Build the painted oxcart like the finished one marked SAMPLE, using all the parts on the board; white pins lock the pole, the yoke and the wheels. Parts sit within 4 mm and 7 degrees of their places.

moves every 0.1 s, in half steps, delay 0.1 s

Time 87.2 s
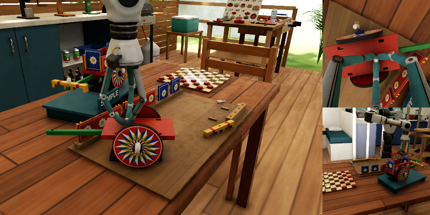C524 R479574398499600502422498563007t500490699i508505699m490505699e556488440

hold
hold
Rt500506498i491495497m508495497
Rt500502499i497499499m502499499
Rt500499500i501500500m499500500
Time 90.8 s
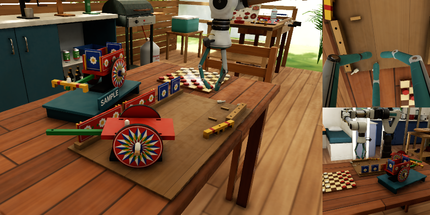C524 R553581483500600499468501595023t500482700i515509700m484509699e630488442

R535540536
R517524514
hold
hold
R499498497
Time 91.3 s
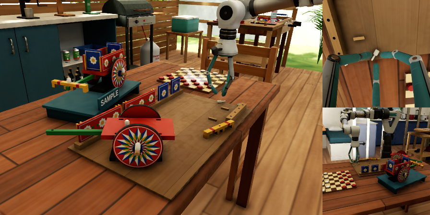C524 R559588490500600500468500595023t500482700i515509700m484509699e631489442

hold
hold
R499504497
R497516498500498500500
R497530498
R497538498
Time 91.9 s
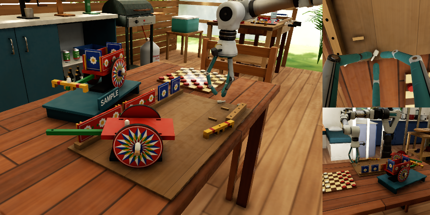C524 R559589490500600500468500595023t500482700i515509700m484509699e630490442

R497536498
R499532497502500501500
R499522497
hold
hold
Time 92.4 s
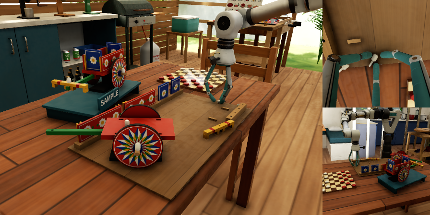C524 R558597490500600500467500595023t500482700i515509700m484509699e628492443

Rt500501500
Rt500505500i496497500m504498500
hold
Rt500505500i496497500m504498500
Rt500503499i497498499m503498499
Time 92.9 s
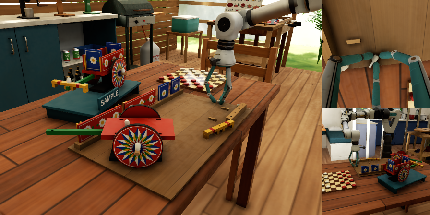C524 R558597490500600500467500595015t500486700i512507700m488507699e628492443

Rt500506498i492496497m508495497
Rt500506498i491495497
R501494498t500507498m508495497
R499488497
R499486497
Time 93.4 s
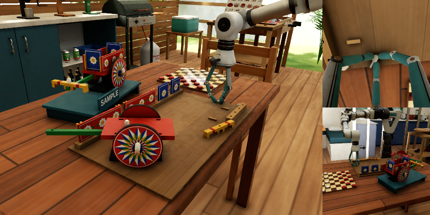C524 R558597490500600500467500595012t500488699i510506699m489507699e628492443

Rt500506498i492495497
R500492496
hold
hold
R499482497
R499470495500502500500e499488502
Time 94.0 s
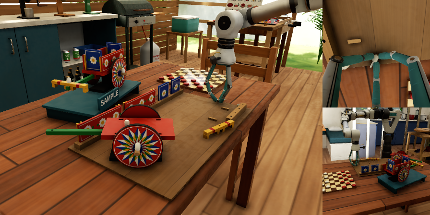C524 R558595490500600500467500595012t500488699i510506699m489507699e628491443

R485462482497512501500
R471464467494526503500
R458468457486548504500
R453474453482568503500
R455476454477582503500
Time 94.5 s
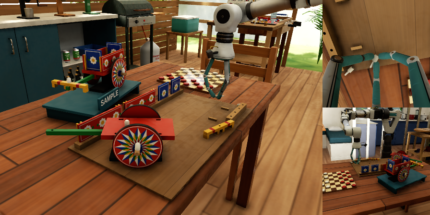C524 R553589485498600496484504599012t500488699i510506699m489507699e627489443

R459480458474588501500
R463482460471590497500
R464484463470590496500
R464486463470590492500
R465484464468590491500
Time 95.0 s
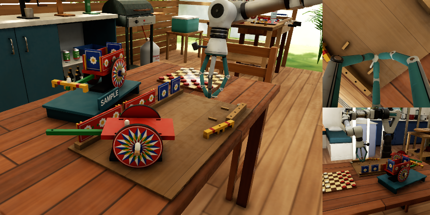C524 R545586477492598482539520590012t500488699i510506699m489507699e624491444

R465484464469590487500e481504505
R464486463465588485500e478504506
R464486463464586482500
R465486464464586479500
R465486464463584476500
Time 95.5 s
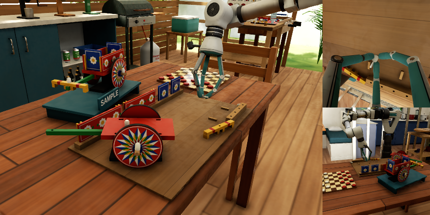C524 R537583469484593466586530542012t500488699i510506699m489507699e621492445

R466486462460582473500
R465486461460580470500
R465486461459580467500
R464486463458578464500
R464488463455576462500
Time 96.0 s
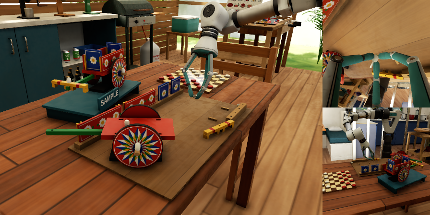C524 R529580460477584451596511474012t500488699i510506699m489507699e616494446

R465488464454574460500
R466488462452572459500e472510505
R464486463453570457500
R464486463452568454500
R464488463452566452500
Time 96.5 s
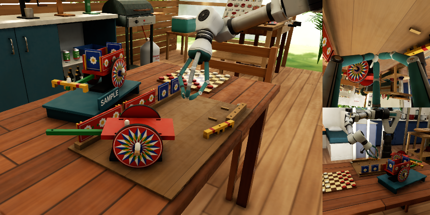C524 R521577452471573438568470433012t500488699i510506699m489507699e611496447

R465490461449564448500
R465488461449562448500
R465488461449558445500
R465488461447556444500
R465488461446552441500
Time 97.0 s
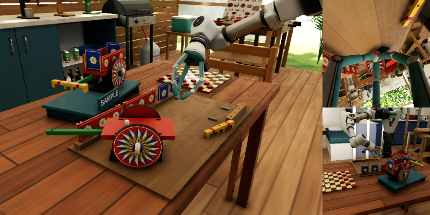C524 R513574444466560428517428432012t500488699i510506699m489507699e606499447

R463488460444550440500
R463490460445548439500e465514501
R465492461444546438500
R465490461445542436500
R463490460443538435500
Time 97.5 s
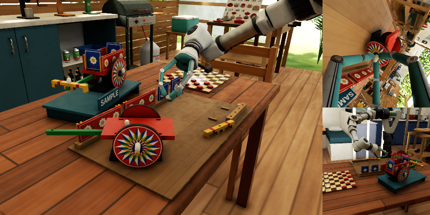C524 R505572436462545419462413469012t500488699i510506699m489507699e600502447

R463492460441536434500
R463494460442534432500
R464496458440530431500
R460496457441526429500
R457498455440524431500e454522492
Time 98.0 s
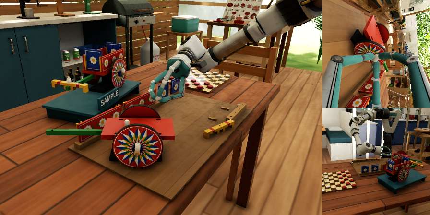C524 R497570428460529413423438515012t500488699i510506699m489507699e593506446

R454502451447520435500
R455508449454516444500
R462516458466510459500
R474522469478506474500
R485516482489504487500
